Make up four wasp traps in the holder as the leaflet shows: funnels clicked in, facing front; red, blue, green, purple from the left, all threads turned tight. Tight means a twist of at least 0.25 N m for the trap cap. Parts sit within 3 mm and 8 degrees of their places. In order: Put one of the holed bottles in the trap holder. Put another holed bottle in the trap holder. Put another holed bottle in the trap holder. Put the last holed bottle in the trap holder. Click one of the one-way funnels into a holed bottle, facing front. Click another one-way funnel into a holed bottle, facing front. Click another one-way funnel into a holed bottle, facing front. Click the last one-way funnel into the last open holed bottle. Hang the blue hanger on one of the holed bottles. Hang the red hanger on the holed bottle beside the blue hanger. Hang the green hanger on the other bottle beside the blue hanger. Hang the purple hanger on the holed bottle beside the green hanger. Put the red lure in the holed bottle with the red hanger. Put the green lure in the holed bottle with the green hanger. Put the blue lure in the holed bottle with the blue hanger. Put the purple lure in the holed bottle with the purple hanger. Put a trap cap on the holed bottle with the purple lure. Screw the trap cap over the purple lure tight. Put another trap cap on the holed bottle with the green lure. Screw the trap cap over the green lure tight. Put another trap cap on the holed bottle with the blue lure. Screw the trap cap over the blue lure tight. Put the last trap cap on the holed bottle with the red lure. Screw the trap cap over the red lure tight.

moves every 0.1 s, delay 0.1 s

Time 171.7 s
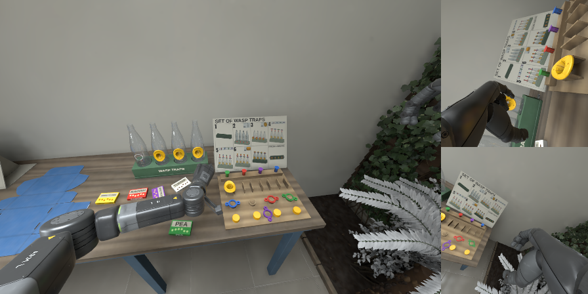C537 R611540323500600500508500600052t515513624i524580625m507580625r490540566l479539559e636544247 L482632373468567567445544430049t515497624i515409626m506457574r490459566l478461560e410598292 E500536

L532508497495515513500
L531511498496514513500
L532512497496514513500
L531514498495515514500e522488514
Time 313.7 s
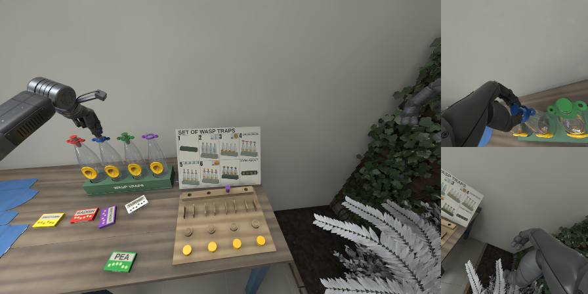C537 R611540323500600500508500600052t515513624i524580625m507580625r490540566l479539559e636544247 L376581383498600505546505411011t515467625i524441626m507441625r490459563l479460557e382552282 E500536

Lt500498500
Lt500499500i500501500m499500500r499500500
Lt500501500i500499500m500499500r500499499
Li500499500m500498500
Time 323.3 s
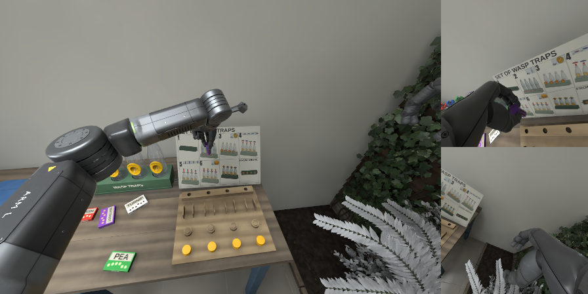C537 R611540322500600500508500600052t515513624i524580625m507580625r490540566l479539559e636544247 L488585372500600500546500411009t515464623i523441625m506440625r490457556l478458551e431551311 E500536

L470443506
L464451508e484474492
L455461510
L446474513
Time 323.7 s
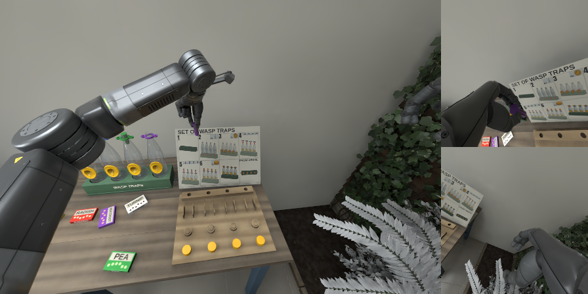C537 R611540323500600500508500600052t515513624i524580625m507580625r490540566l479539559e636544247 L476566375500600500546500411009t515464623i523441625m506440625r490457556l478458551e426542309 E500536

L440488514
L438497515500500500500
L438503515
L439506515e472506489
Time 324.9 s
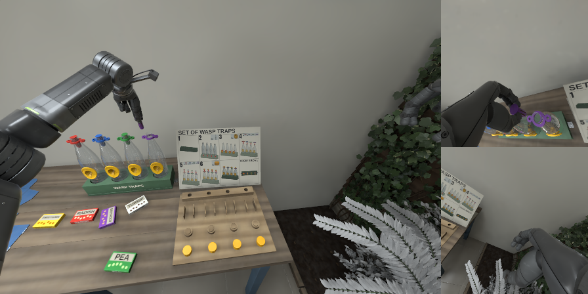C537 R611541323500600500508500600052t515513624i524580625m507580625r490540566l479539559e636544247 L419569390500600500546500411009t515464623i523441625m506440625r490457556l478458551e401545299 E500536

hold
hold
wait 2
L501499498
L503500497
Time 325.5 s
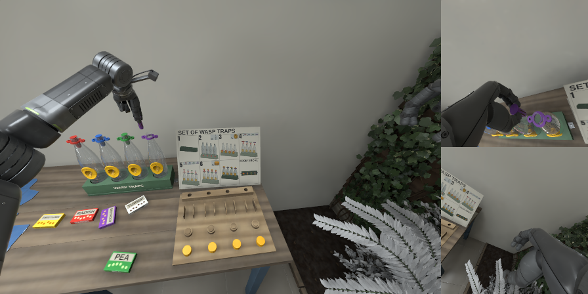C537 R611541323500600500508500600052t515513624i524580625m507580625r490540566l479539559e636544247 L419569390500600500546500411009t515464623i523441625m506440625r490457556l478458551e401545299 E500536

L505501497501500500500
L505502497
L504502497501500501500
L504502497501500501500
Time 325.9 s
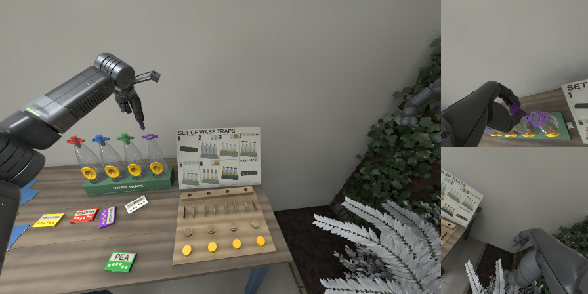C537 R611541323500600500508500600052t515513624i524580625m507580625r490540566l479539559e636544247 L420570390500600501546501411009t515464623i523441625m506440625r490457556l478458551e400546299 E500536

L504502497
L505501497501500500500
L505501497501500500500
L504501497
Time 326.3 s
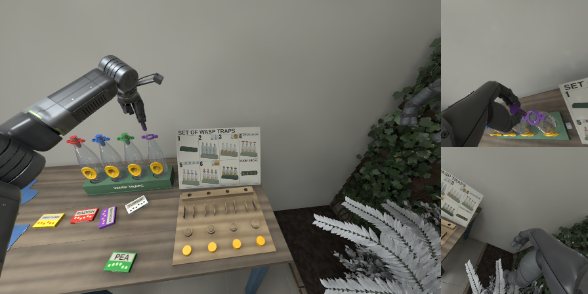C537 R611541323500600500508500600052t515513624i524580625m507580625r490540566l479539559e636544247 L422571389499600502546502411009t515464623i523441625m506440625r490457556l478458551e400546299 E500536

L504502497501500500500
L504502497501500501500
L503503497
L502503498501500500500t499492498i499505498m500503499
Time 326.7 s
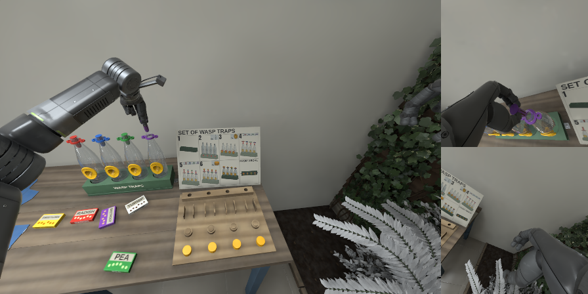C537 R611541323500600500508500600052t515513624i524580625m507580625r490540566l479539559e636544247 L424572389498600503546504411009t515464623i523441625m506440625r490457556l478458551e400547299 E500536

L500504498
L499505499
L499506499
L499506499t502491497m500504499
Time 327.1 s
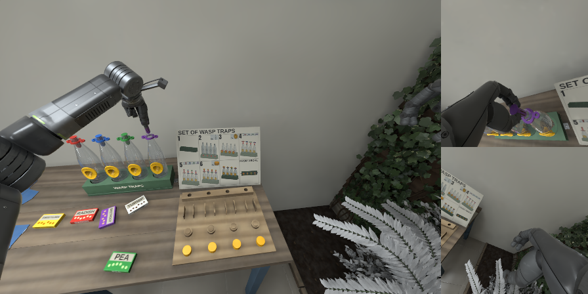C537 R611541323500600500508500600052t515513624i524580625m507580625r490540566l479539559e636544247 L425573388498600504546504411009t513465624i523441625m506440625r490457556l478458551e399548298 E500536

L499505498
L499505498
L499505499
L499505499
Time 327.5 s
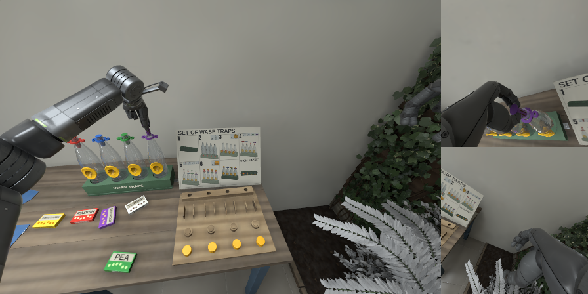C537 R611541323500600500508500600052t515513624i524580625m507580625r490540566l479539559e636544247 L425576388498600504546504411009t514465624i523441625m506440625r490457556l478458551e399550298 E500536

L499505499
L499505498
L499505499
L499505499
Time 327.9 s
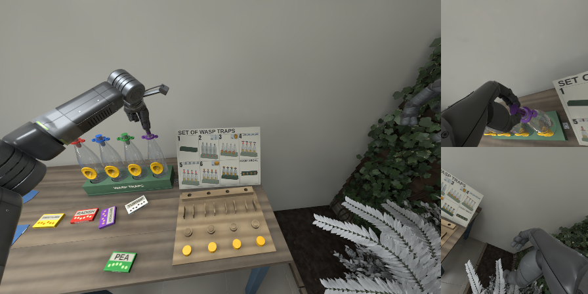C537 R611541323500600500508500600052t515513624i524580625m507580625r490540566l479539559e636544247 L425578388498600504546504411009t514465624i523441625m506440625r490457556l478458551e398551298 E500536

L499506499
L499505499
L499503499
hold
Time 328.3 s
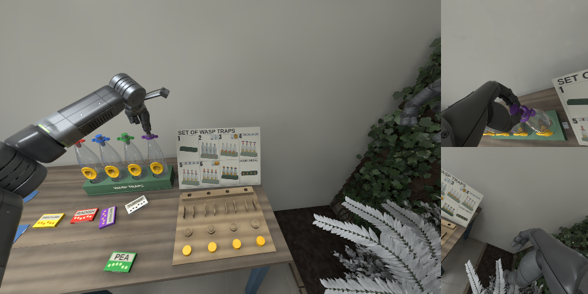C537 R611541323500600500508500600052t515513624i524580625m507580625r490540566l479539559e636544247 L425581388498600504546504411009t514465624i523441625m506440625r490457556l478458551e398552298 E500536

hold
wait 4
L498498498
hold
hold
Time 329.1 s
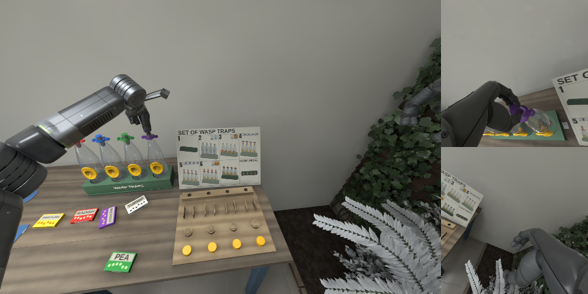C537 R611541323500600500508500600052t515513624i524580625m507580625r490540566l479539559e636544247 L425581388498600504546504411009t514465624i523441625m506440625r490457556l478458551e398552298 E500536

hold
R477499496500503500500t500503500i500497500m500497500 L499500499t501494498i500503499
R454499494500505500500t500504500i499498500m500498500 Lt500498500i500501500m500501500
R438498492500507500500t500508500i499496500m500496500r500500498l500500498 Lt500501500i500499500m500499500
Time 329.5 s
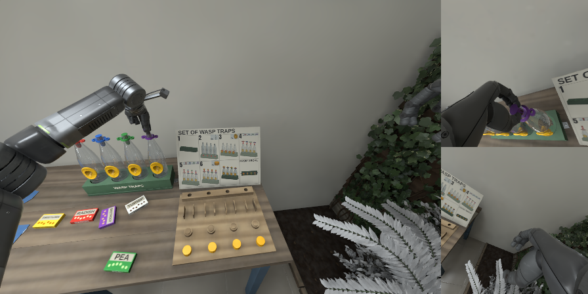C537 R609541322500600500510500600051t515514624i524580625m507580625r490540566l479539559e636544247 L425581388498600504546504411009t514465624i523441625m506440625r490457556l478458551e398552298 E500536

R437498492500507500500t500501500i500499500m500499500r500499500l500499500 L498500499t500501500i500499500m500498500
R437498492500508500500r500500501l500500501 L499501499t500501500i500498500m500498500
R439500492500508500500r500500501l500500501e483474529 Lt500502500i500497500m500497500
R440504492500508500500e481473529 Lt500506500i500494500m500493500r500501501l500501501
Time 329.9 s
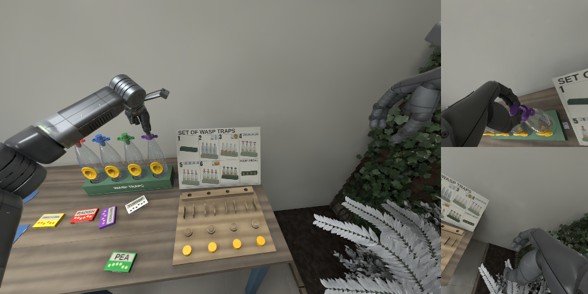C537 R586541320500600500519500598044t515518624i524577625m507577625r490540566l479539559e633538256 L425581388498600504546504411013t514467624i524439625m506439625r490457556l478458551e398552298 E500536

R443511492500508500500e479471525 L499497499t501509500i500492500m500489500r500501502l500502504
R452526493500508500500e483480520 L499487498t501508500i500493500m500489500r500502506l500501503e501491500
R465540494500508501500e489491514 L498475496r500501504l501502503e501486499
R477552495500508501500 L494467487500502500500m500500501r500503504l501501504e492484492
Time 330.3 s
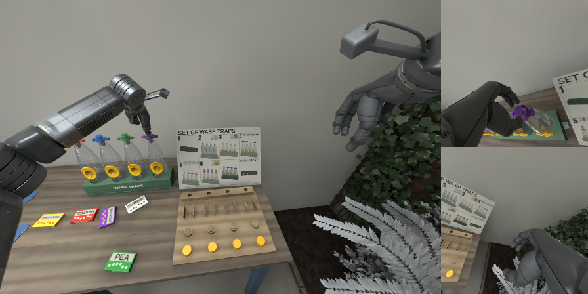C537 R565545317501600500529499596046t515517624i524577625m507577625r490540566l479539559e625527266 L425580388498600504546504411030t515475624i524431625m506428625r490458559l478460554e398551298 E500536

R484556496500508501500 L488467475500504500500t500501500r500502503l501501504
R486559497500507501500 L480469461499506500500m500503500r500501503l500499503
R485558497500507500500 L475471452499508500500l500500502
R484557497500507500500 L472473448499509500500r500499501
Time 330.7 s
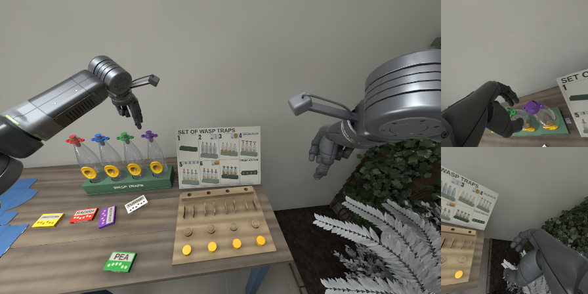C537 R557566316500600500539500592046t515517624i524577625m507577625r490540566l479539559e623530272 L421568380498600504542504409033t515477624i524430625m506428626r490461564l479461558e392546292 E500536

R484557497500508500500e487512527 L472474447499509499500r500499501
R486558498500508500500 L472473446498509499500r500499501
R487558498500507500500 L473472447498509499500
R487558497500507500500 L473473447498509500500r500500501
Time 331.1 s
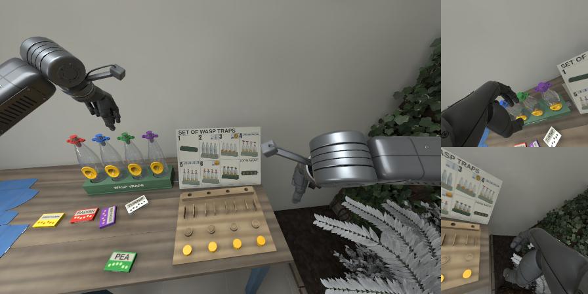C537 R552588316500600500548500588046t515517624i524577625m507577625r490540566l479539559e618536282 L411559361499600503531503405032t515477624i524430625m506429625r490460565l478461560e379546278 E500536

R487558497500507500500e477527530 L473473447499509500500
R487557497500508500500e474529529 L473473447499509500500
R486557497500507500500e474533526 L473474447498509499500
R486557498501507500500e473537523 L474473447498509499500e487500462
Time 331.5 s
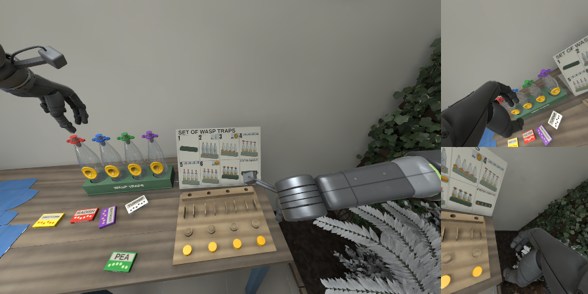C537 R547611315501600500556500583046t515517624i524577625m507577625r490540566l479539559e609546294 L400549341499600502520502402032t515477624i524430625m506429625r490460566l478461560e371546262 E500536

R487559498501507500500e473540520 L476475450498509499500
R487557498501508501500e473538516 L485481467499506500500
R488557497500507501500 L494492485
R491544498500506501500
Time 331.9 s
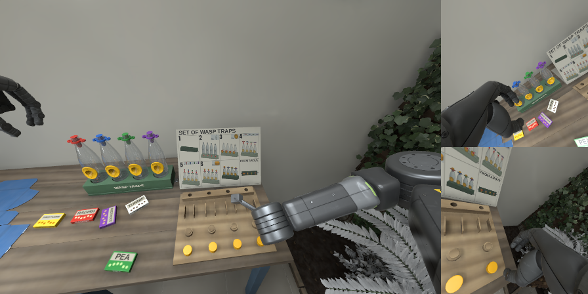C537 R541633315501600500563500577046t515517624i524577625m507577625r490540566l479539559e599561302 L391541324500600501509500400032t515477624i524430625m506429625r490460566l478461560e367546250 E500536

R495529500
R498512500500502500500 L502499500500500500500
hold
hold
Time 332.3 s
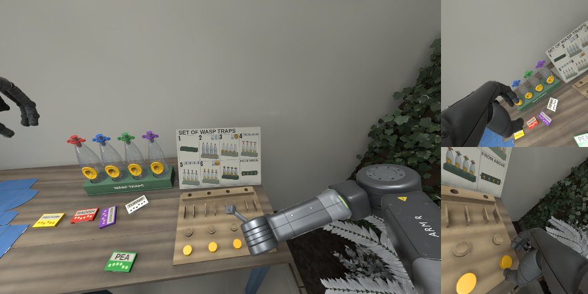C537 R538646314500600500568500574046t515517624i524577625m507577625r490540566l479539559e594570303 L391540323500600500509500400032t515477624i524430625m506429625r490460566l478461560e367546250 E500536

hold
hold
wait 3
R502500500 L503499500
R502500501
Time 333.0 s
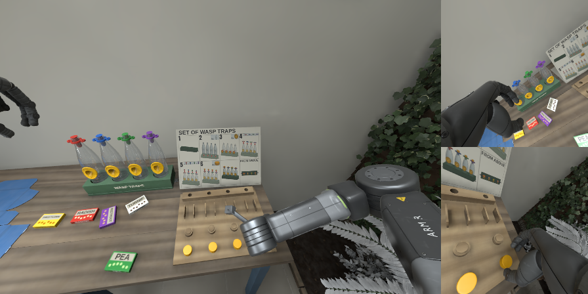C537 R538646314500600500568500573046t515517624i524577625m507577625r490540566l479539559e593570304 L391540323500600500509500400032t515477624i524430625m506429625r490460566l478461560e367546250 E500536

hold
L502498500
hold
hold
